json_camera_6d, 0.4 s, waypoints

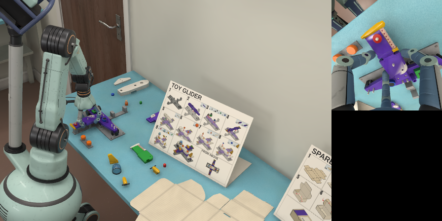R -362 48 2107, -1 81 58, 37 -54 76, 60, tips 0 -36 146, 36 20 147, -33 16 146. Base. Camera 1300, 0 -82 -57
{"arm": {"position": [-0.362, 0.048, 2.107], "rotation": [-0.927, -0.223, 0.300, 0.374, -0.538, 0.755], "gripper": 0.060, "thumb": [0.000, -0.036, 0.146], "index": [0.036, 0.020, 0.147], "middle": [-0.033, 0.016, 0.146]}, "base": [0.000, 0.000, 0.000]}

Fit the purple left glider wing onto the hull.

{"arm": {"position": [-0.362, 0.050, 2.109], "rotation": [-0.927, -0.223, 0.301, 0.375, -0.539, 0.755], "gripper": 0.063, "thumb": [0.000, -0.042, 0.146], "index": [0.035, 0.020, 0.146], "middle": [-0.036, 0.021, 0.146]}, "base": [0.000, 0.000, 0.000]}
